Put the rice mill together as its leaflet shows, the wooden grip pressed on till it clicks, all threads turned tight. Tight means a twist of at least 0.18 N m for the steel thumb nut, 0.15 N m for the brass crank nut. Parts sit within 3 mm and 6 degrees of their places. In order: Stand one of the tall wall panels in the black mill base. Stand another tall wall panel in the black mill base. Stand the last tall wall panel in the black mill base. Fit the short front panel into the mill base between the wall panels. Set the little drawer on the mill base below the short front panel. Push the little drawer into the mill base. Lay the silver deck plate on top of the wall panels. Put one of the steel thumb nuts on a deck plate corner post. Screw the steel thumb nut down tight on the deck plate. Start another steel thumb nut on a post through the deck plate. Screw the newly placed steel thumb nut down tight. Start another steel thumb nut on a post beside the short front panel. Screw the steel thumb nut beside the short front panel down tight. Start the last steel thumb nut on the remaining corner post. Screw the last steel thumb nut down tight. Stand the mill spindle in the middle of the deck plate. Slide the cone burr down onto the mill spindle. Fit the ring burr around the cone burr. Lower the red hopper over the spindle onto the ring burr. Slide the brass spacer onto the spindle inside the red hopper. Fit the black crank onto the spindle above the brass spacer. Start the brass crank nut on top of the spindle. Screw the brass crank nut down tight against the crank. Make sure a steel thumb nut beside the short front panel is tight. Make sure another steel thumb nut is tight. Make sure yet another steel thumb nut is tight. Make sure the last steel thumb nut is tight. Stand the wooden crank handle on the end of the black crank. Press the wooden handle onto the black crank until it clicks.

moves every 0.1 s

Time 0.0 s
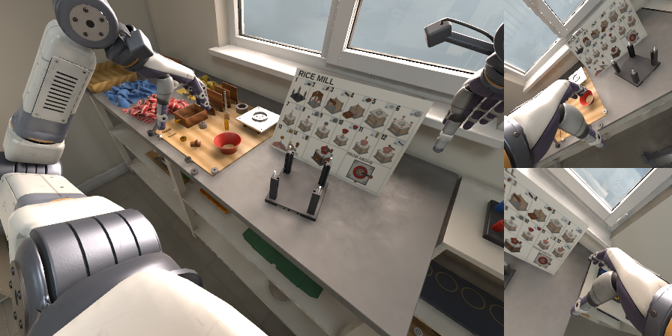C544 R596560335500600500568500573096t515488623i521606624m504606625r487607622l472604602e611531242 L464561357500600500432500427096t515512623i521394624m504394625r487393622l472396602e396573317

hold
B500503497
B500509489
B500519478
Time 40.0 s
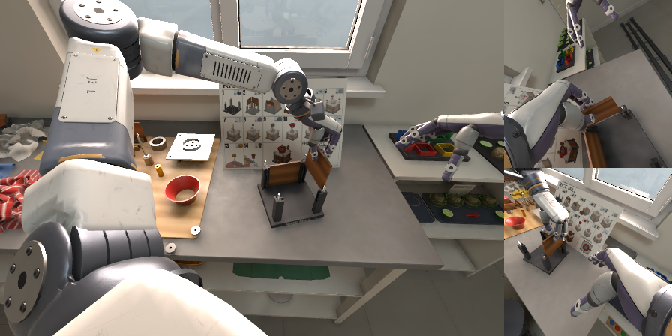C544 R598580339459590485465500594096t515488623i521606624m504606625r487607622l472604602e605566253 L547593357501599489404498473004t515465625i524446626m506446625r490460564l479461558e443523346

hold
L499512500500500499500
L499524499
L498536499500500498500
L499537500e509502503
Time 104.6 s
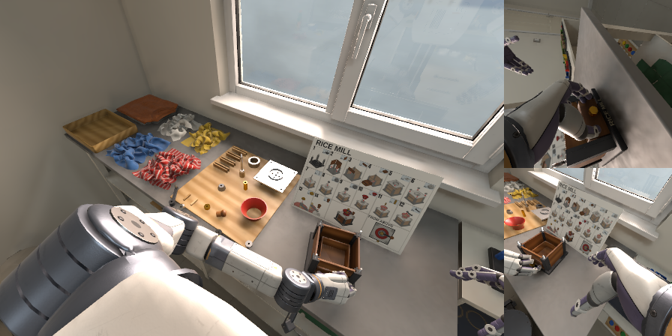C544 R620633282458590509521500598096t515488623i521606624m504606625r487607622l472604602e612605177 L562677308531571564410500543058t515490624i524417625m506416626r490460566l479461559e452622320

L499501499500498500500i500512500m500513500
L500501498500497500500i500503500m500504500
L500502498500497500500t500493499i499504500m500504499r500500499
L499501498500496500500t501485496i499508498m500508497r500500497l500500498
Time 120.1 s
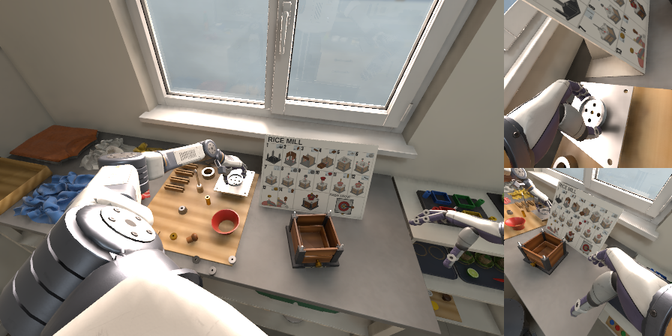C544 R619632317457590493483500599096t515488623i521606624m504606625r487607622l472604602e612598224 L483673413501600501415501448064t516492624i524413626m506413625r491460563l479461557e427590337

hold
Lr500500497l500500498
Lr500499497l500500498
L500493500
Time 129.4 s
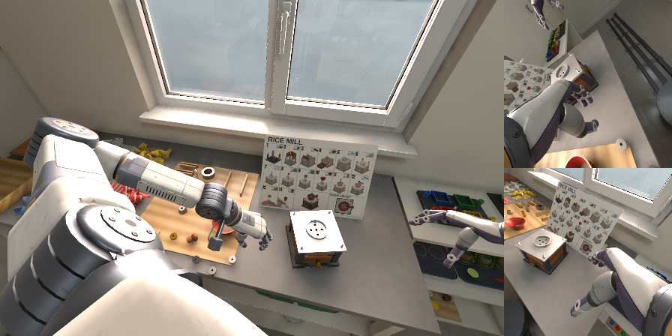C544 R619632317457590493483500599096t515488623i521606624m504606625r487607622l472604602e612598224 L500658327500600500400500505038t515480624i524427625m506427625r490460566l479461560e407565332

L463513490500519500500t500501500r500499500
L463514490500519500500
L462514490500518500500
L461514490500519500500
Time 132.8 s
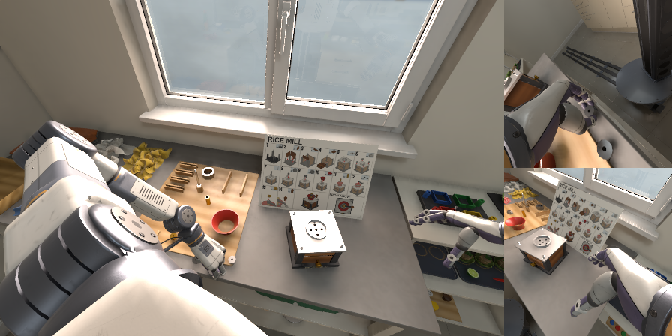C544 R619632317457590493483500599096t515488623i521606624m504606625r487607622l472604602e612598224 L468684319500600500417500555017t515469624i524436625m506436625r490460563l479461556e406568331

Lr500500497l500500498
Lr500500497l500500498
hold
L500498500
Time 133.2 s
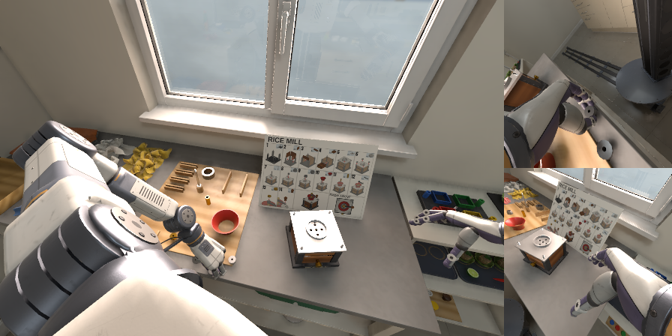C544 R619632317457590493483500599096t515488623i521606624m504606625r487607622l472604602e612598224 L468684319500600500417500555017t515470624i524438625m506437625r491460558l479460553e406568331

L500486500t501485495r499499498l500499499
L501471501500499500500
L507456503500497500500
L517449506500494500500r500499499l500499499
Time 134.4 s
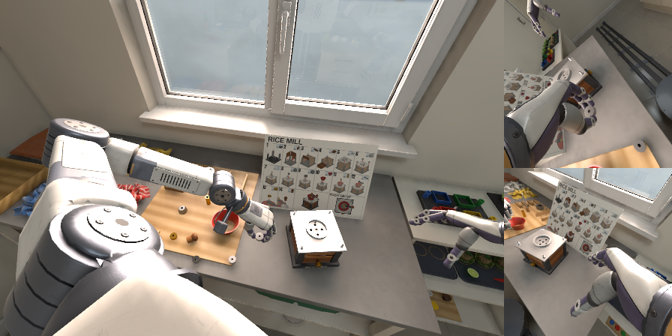C544 R619632317457590493483500599096t515488623i521606624m504606625r487607622l472604602e612598224 L510655335500600500401500512017t515469624i524437625m506436625r490457556l478458551e412569336

L558485523500480500500
L558485523501480500500
L558485523501480500500
L558484522500481499500
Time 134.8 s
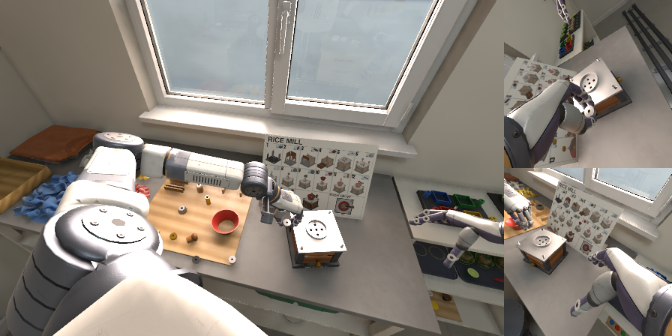C544 R619632317457590493483500599096t515488623i521606624m504606625r487607622l472604602e612598224 L532650344499600500401499487017t515469624i524437625m506436625r490457556l478458551e426580341

L558484522500481499500
L558485522500481500500
L558485522501481500500
L558487522501481500500
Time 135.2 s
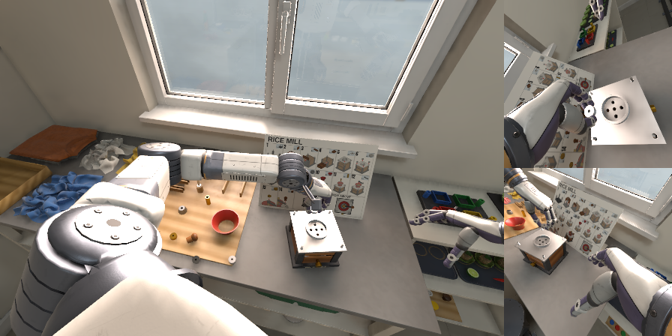C544 R619632317457590493483500599096t515488623i521606624m504606625r487607622l472604602e612598224 L552644351500600500406500465017t515469624i524437625m506436625r490457556l478458551e446589345

L554496520501482500500
L547507517500485500500e551512497
L529520511500490500500e533511495
L512525505
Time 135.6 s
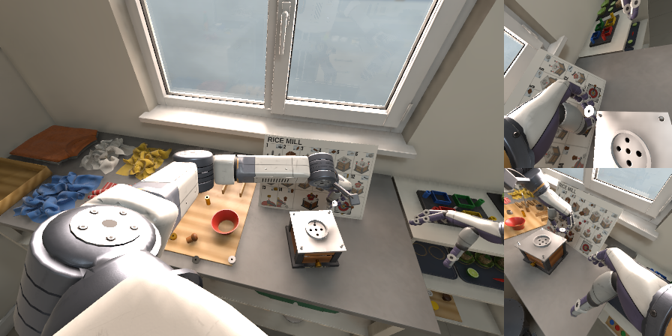C544 R618633317457590493483500599096t515488623i521606624m504606625r487607622l472604602e611598224 L570647358500600500415499447017t515469624i524437625m506436625r490457556l478458551e465594344

L500521500
hold
hold
hold
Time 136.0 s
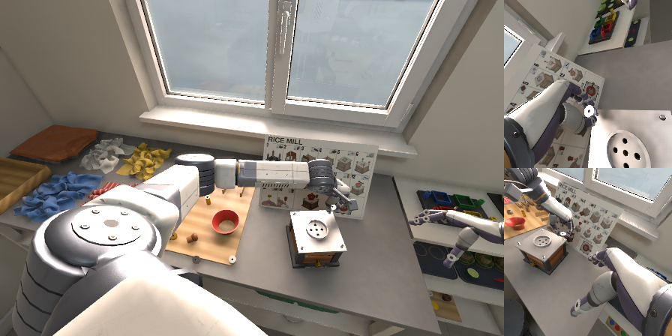C544 R619632317457590493483500599096t515488623i521606624m504606625r487607622l472604602e612598224 L570651358500600500416500447017t515469624i524437625m506436625r490457556l478458551e466596343

L500501500
L499501500499500499500
L498502501495500498500
L498503501494500497500
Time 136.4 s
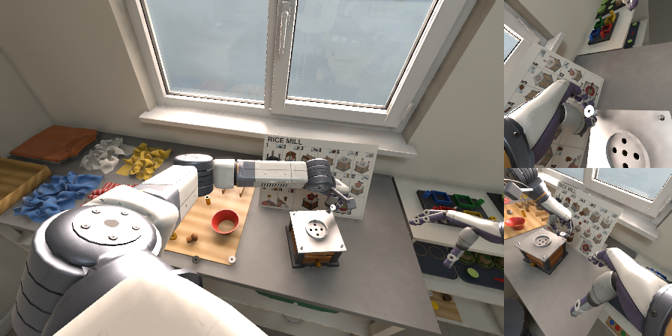C544 R619632317457590493483500599096t515488623i521606624m504606625r487607622l472604602e612598224 L569651358501600496415499447017t515469624i524437625m506436625r490457556l478458551e465596343

L499506501
L500507500498500499500
L501508500
L501506499
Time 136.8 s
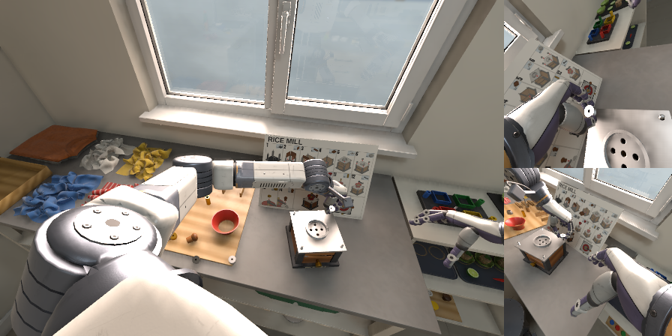C544 R619632317457590493483500599096t515488623i521606624m504606625r487607622l472604602e612598224 L570654358503600494416499447017t515469624i524437625m506436625r490457556l478458551e465597343

L500505499
hold
hold
hold
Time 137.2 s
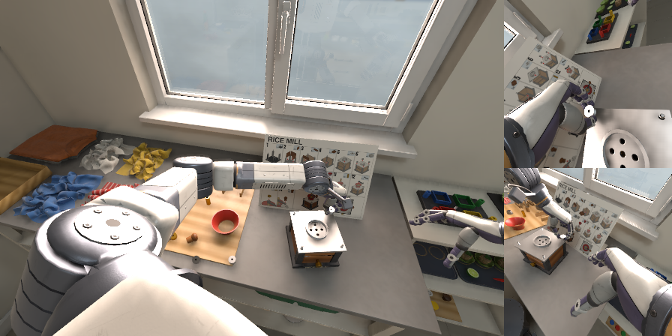C544 R619632317457590493483500599096t515488623i521606624m504606625r487607622l472604602e612598224 L570654358503600494415499447017t515469624i524437625m506436625r490457556l478458551e465597342

hold
L500501499502501501500
L500502499504501502500
L500503499505502502500
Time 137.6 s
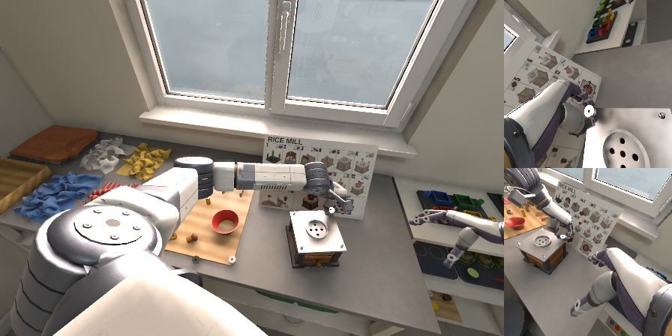C544 R619632317457590493483500599096t515488623i521606624m504606625r487607622l472604602e612598224 L570655358501600497415499447017t515469624i524437625m506436625r490457556l478458551e465598342

L500503500504505502500
L500503500503518501500e499489506
L499502500501532501500t500486496m500509496
L499501500500540500500
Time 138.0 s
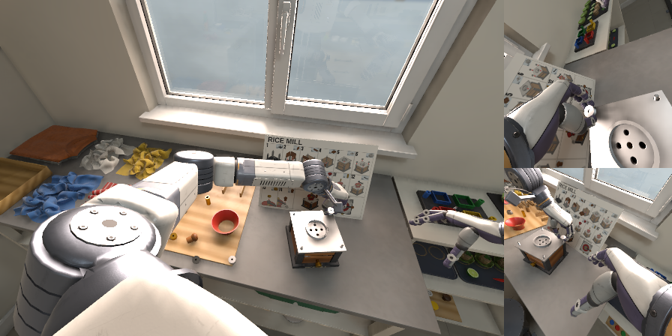C544 R619632317457590493483500599096t515488623i521606624m504606625r487607622l472604602e612598224 L570656358499600500404500473017t515469624i524437625m506436625r490457556l478458551e465595344

L499501500500541500500
L499501501500540500500
L499501501500541500500
L500501500499544500500
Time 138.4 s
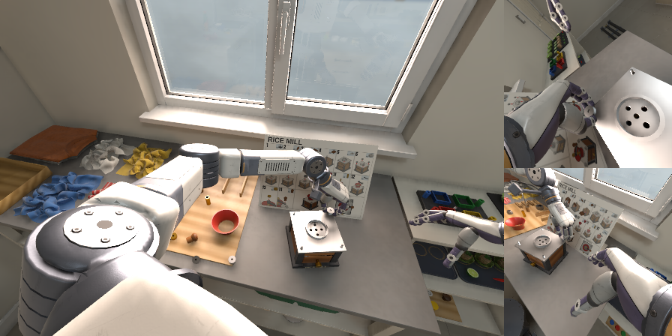C544 R619633317457590493483500599096t515488623i521606624m504606625r487607622l472604602e612598224 L570656358500600501403499526017t515469624i524438625m507436625r490457556l478458551e469591346

L500501500499547500500
L500501500500551500500
L500501500500553500500
L500500500500539500500
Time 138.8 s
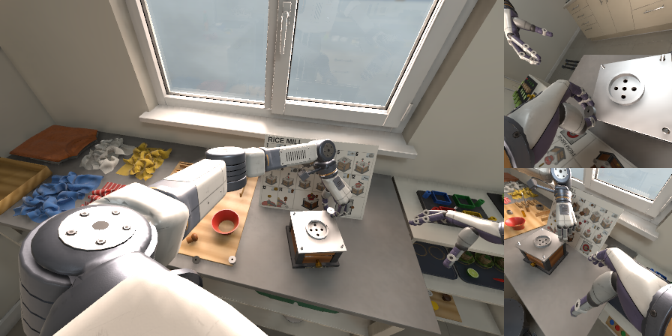C544 R619632317457590493483500599096t515488623i521606624m504606625r487607622l472604602e612598224 L570656358500600500433500574017t515469624i524438625m507437625r490457556l478458551e486590343

L500500499500519500500
hold
hold
L500500500
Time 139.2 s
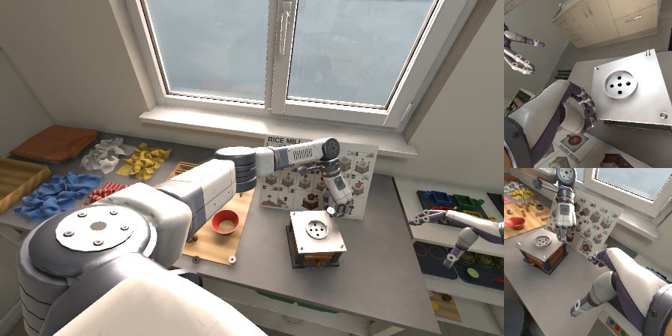C544 R619632317457590493483500599096t515488623i521606624m504606625r487607622l472604602e612598224 L570656358500600500446500584017t514470624i523438625m507437625r490457556l478458551e492589341

hold
hold
L500499500500499500500t501491498i499503499m500504499
L500498500500495500500t500499500i500501500m500501500
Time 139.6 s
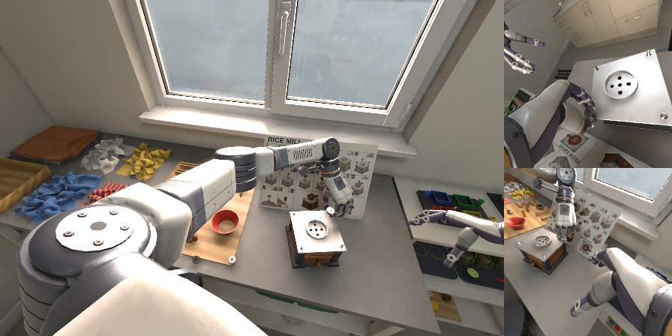C544 R619632317457590493483500599096t515488623i521606624m504606625r487607622l472604602e612598224 L570656358500600500446500584018t514470624i523438625m507437625r490457556l478458551e492589341

L500499500500476500500t500502500i500498500m500498500e469502510
L500499500500457500500t500504500i500496500m500496500
L498499500500448500500i500496500m500496500
L498499500500450499500
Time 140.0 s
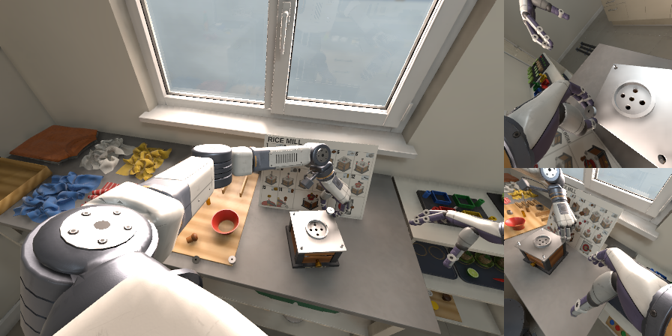C544 R619632317457590493483500599096t515488623i521606624m504606625r487607622l472604602e612598224 L570655358499600500411499545026t514474624i524434625m507432625r490457556l478458551e477590345

L499500500500454499500i500498500r500502502l500501501
L501500499500457499500t500501500i500498500m500499500r500503503
L501500499500459500500l500501501e483502500
L501500498500459500500l500500502
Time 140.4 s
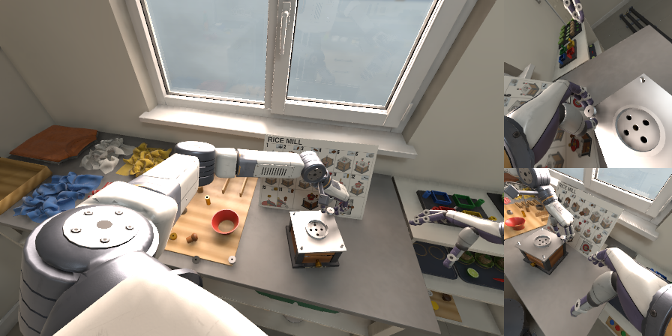C544 R619632317457590493483500599096t515488623i521606624m504606625r487607622l472604602e611598224 L569655358499600500400499491028t514475624i524432625m507431625r490460558l478460552e466590346

L500501499500457500500t501501500i500499500r500499504l501501505
L500500500500455499500r500499505
L501500501500451499500r500500504l500500502
L501499502501445500500l500500502
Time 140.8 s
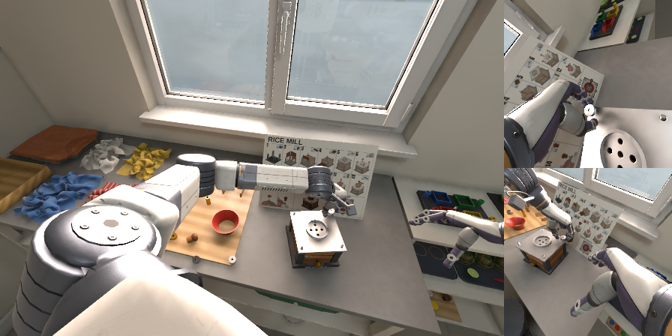C544 R619632317457590493483500599096t515488623i521606624m504606625r487607622l472604602e612598224 L570656357500600499423500436030t515476624i524431625m507431625r490459563l478460557e467596343

L502499501501441500500m500499500r500500502e535523482
L501500500501438500500r500500502l501501503
L500500500500437501500r500500502l501500501
L500501499500437501500l500500501e556512473
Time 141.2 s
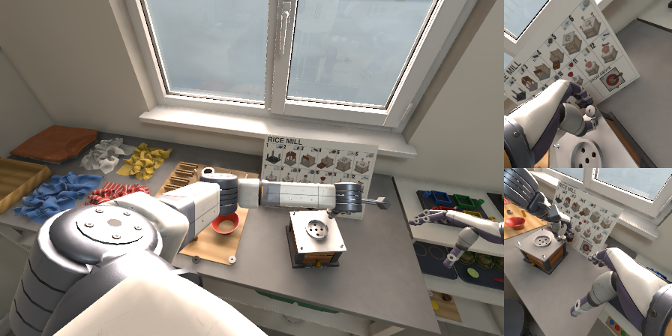C544 R619632317457590493483500599096t515488623i521606624m504606625r487607622l472604602e612598224 L570655358501600500482500402030t515476624i524431625m507430625r490459565l479461559e481605335

L500500500500437501500
L501500500500438501500
L500501499499438501500
L500501499499438501500l501500500
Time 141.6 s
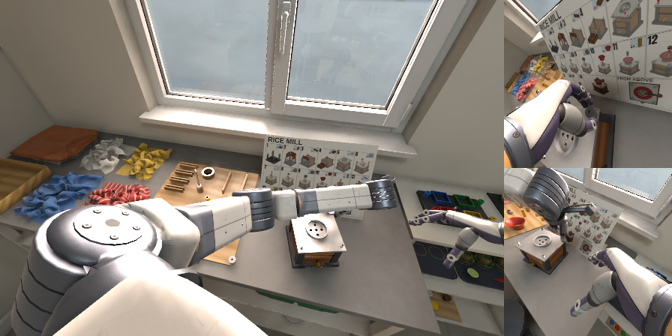C544 R619633317457590493483500599096t515488623i521606624m504606625r487607622l472604602e612598224 L570656358501600500568499427030t515476624i524431625m507430625r490459566l478461559e502606324

L500500498499450502500
L500500498500473502500
hold
L499500500500499500500
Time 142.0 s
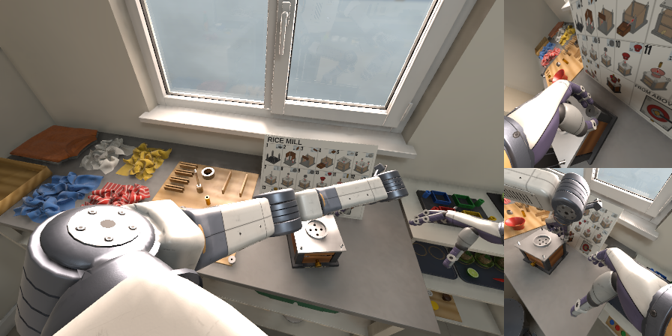C544 R618633317457590493483500599096t515488623i521606624m504606625r487607622l472604602e611598224 L570656358500600500589501454030t515476624i524431625m507430625r490459566l479461559e515600318

L499500500
Lt500495500i500504500m500505500
L500500500500501500500
L500500500500502500500i500504500m500505500e497500504
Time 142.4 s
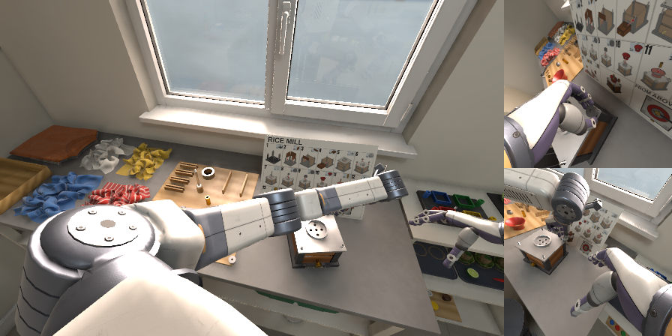C544 R619633317457590493483500599096t515488623i521606624m504606625r487607622l472604602e612598224 L570655358500600500589500454023t515472624i524434625m507434625r490459566l479461559e515601318

L500500500500502500500t500497500i500501500
L499500501500506500500t501482495i499508498m499508497r500500498l500500499
L500500501500524500500t504468487i498515495m499514493r500500497l500500497
L499500501500544500500
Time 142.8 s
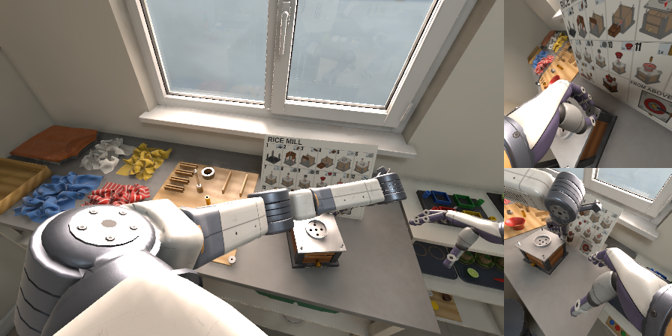C544 R618633317457590493483500599096t515488623i521606624m504606625r487607622l472604602e611598224 L570656358500600500578500437016t515468624i524436625m506438624r490459564l479461557e512602320

L499500501500558500500i498516495m499513495r500500497l501500497e445516527
L499500501500562500500t503473489i498515495m499512495r500500497
L499500501500563500500t502477491i498513496m500510496l501499498
L499500501500562500500t502482493i498510497m500507497r500500497l500500498e442494530
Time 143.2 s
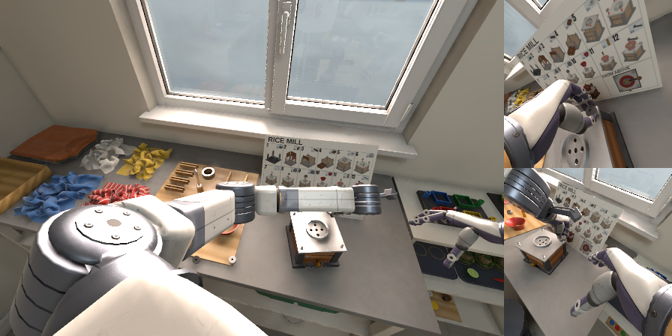C544 R619632317457590493483500599096t515488623i521606624m504606625r487607622l472604602e612598224 L570656358500600500510500400016t515468624i524436625m506439624r490460561l479460555e492606330

L500500501500562500500t501487496i499507498m500504499l500500498
L500500500499562500500t501490497i499505498m500503499r500499497l500500498
L500500500499563500500t500491498i499505499m500502499l500499498e453478523
L500500499499562499500t500492498m500502499
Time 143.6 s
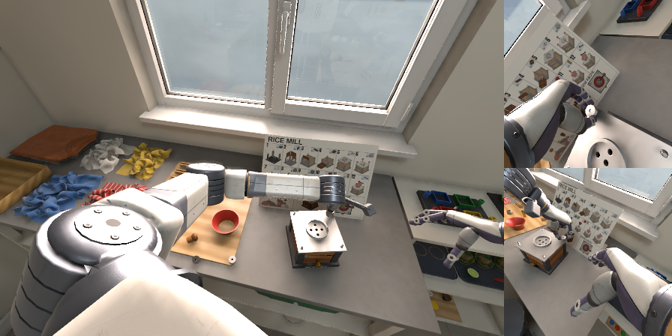C544 R619632317457590493483500599096t515488623i521606624m504606625r487607622l472604602e612598224 L570655358499600500435499424018t515469624i523435625m506437625r491459557l479460552e472601340

L500500499500556499500t500489497i499508498m500505498r499499499l500499499e474471519
L500501499499549499500t500487496i499509497m500506498r499499499l500499499
L500500499499545500500t501487496
L500500499499543500500i499509498m500507498r500499499
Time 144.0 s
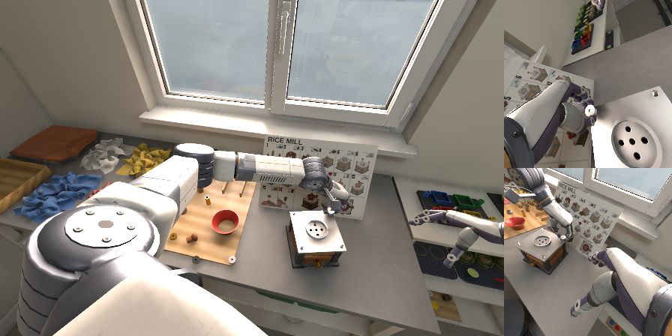C544 R619632317457590493483500599096t515488623i521606624m504606625r487607622l472604602e612598224 L569656358499600500404499471017t514468624i523435625m506437625r490458557l478459551e466591346

L500500499500541499500t502485495i499510497m500508497
L500500499499541499500
L500500499499543500500m500507497
L500500499499545500500t502486496
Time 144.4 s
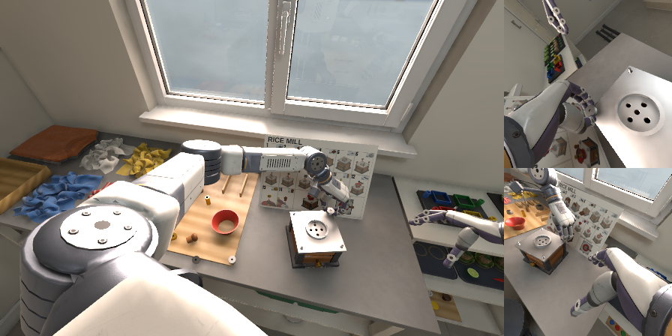C544 R619633317457590493483500599096t515488623i521606624m504606625r487607622l472604602e612598224 L570655358499600500405499532017t514468624i524436625m506437625r490457556l478459551e470589346

L500500498500549500500t502487496i499509498
L500500498500554500500
L499500498499548500500m500506498
L499499498499530500500
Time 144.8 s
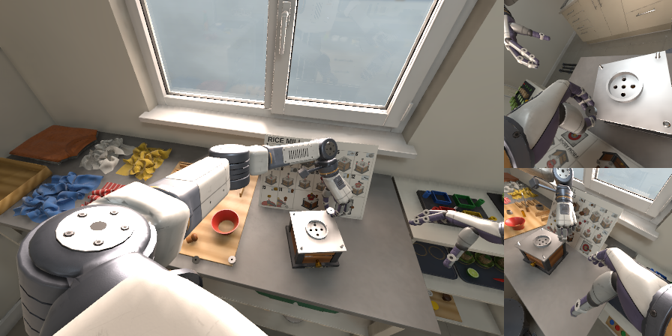C544 R618633317457590493483500599096t515488623i521606624m504606625r487607622l472604602e611598224 L570655358500600500442500582017t514469624i524437625m506438625r490457556l478459551e488589343

L499499498499512500500t503487497i499507498m500505499
Lt503488497i499506498m500504499
Lt503488497i499505498m500503499
Lt502491498i499504499m500502499
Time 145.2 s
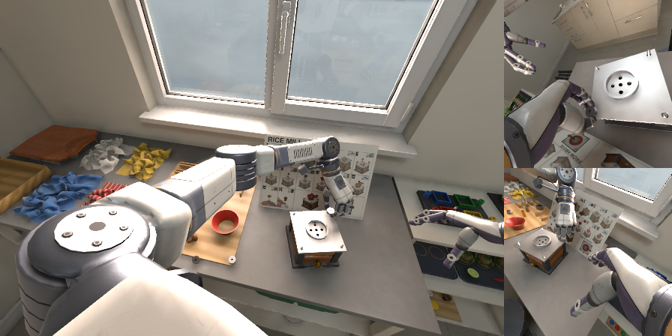C544 R619633317457590493483500599096t515488623i521606624m504606625r487607622l472604602e612598224 L570655358501600499447501585018t514470624i524437625m506438625r490457556l478459551e492588341

L499500499501499501500t501497500i500502500m500501500
L499500499501498501500t500501500i500499500m500499500
L499500499500497501500t500503500i500497500m500497500
L499501500500495500500t500504500i500495500m500495500e493498503
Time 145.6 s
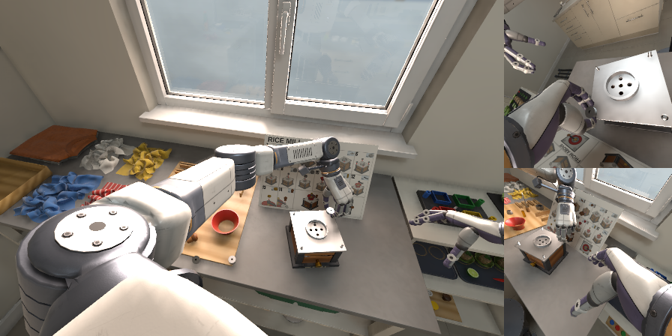C544 R619632317457590493483500599096t515488623i521606624m504606625r487607622l472604602e611598224 L570655358500600500445500584021t513473625i524436625m506436625r490457556l478459551e492588342

L499501501500478500500t501504500m500493500r500502503l501502502
L499500501501458500500t502503500i500497500m500496500r500502506l500502505
L499500500500448500500t501501500m500498500r500502506l500501504
L499498500500451499500t501500500r500500502l500501503e454498509
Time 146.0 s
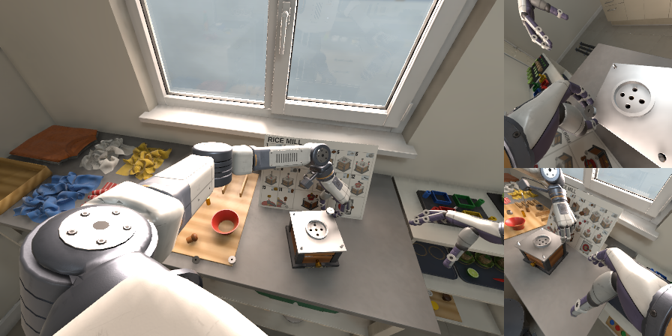C544 R619633317457590493483500599096t515488623i521606624m504606625r487607622l472604602e612598224 L570656358499600500411499546030t515476625i524431625m506431625r490460562l478460555e478589345

L500499500500454499500r500500502l500500502
L500500499500458499500r500500502
L501500498500460499500l501500502
L501500499500461499500r500500502l501500502e489505498
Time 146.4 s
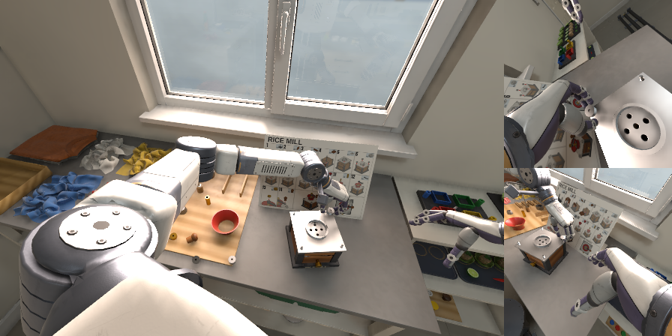C544 R619633317457590493483500599096t515488623i521606624m504606625r487607622l472604602e611598224 L569656358500600500400500493030t515476625i524431625m506431625r490460564l479461557e467587348

L500500499500460500500r500500502
L500500500500458500500r500500502l500500502
L501499500500454500500
L501499501500448500500
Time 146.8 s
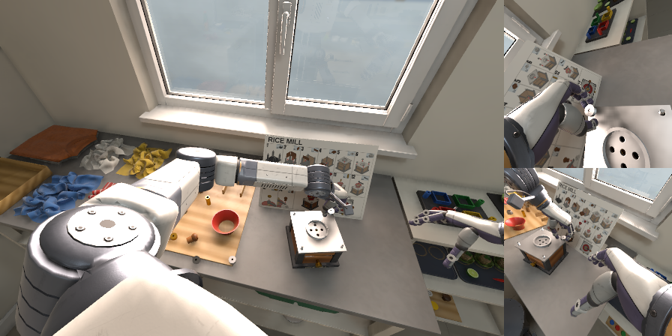C544 R619633317457590493483500599096t515488623i521606624m504606625r487607622l472604602e612598224 L569656358500600500419499441030t515476625i524431625m506431625r490460566l478461560e467593345

L501500501500442500500e529524484
L501500501501438500500
L501500500501438500500
L501500500501438501500e553514476
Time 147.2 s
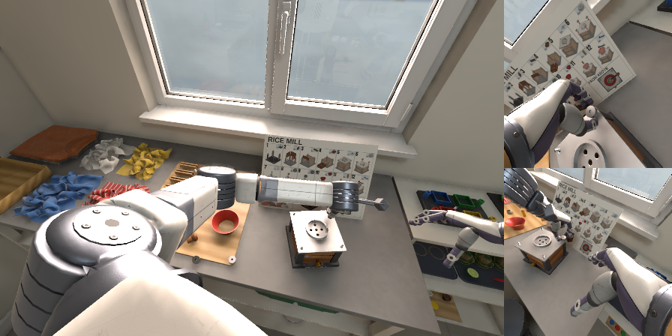C544 R619632317457590493483500599096t515488623i521606624m504606625r487607622l472604602e612598224 L570655358501600500485500401030t515476625i524431625m506431625r490460566l478461560e479602338

L500501500500438501500
L500500500500438501500
L500501499499439501500
L500500499499438501500e559488470
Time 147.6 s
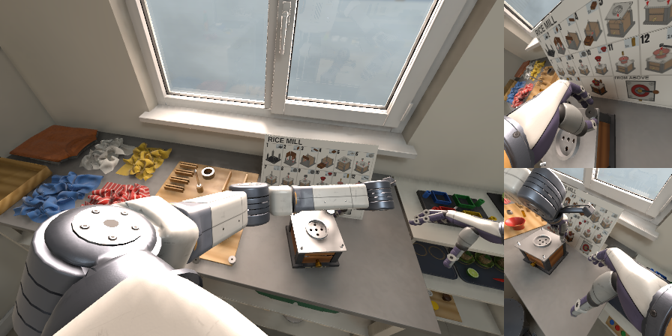C544 R619632317457590493483500599096t515488623i521606624m504606625r487607622l472604602e612598224 L570655358501600500561499421030t515476625i524431625m506431625r490460566l478461560e500604327

L500500499499444502500
L500500498500463502500
L500501498500484501500
L499500500
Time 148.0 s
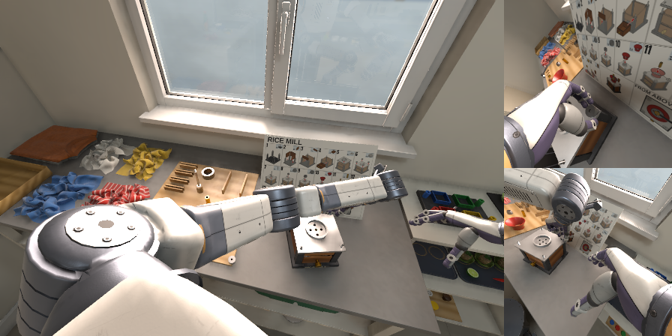C544 R618633317457590493483500599096t515488623i521606624m504606625r487607622l472604602e611598224 L570656358500600500589500454030t515476625i524431625m506431625r490460566l478461560e515599320

hold
Lt500498500i500501500m500501500
L500500499500501500500t500494500i500505500m500505500
L501500499500502500500
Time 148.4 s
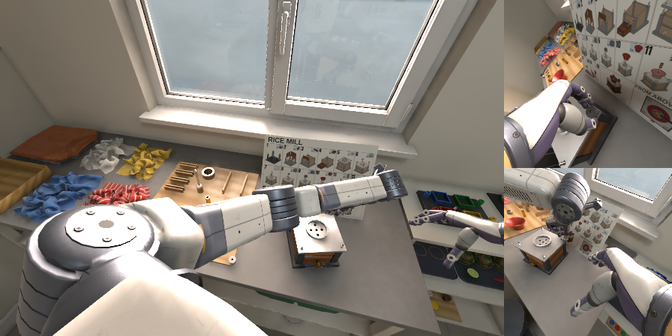C544 R619633317457590493483500599096t515488623i521606624m504606625r487607622l472604602e612598224 L570655358500600500589500454024t515473625i524434625m506434625r490460566l478461560e515599320

L500500500500502500500t500495500i500505500m500505500
L499500501500503500500t501490498i499504499m500504499r500500499l500500499
L499500501500516500500t502480493i499509497m499508496r500500497l501500497
L500500501500537500500t502478492i499510497m499508496
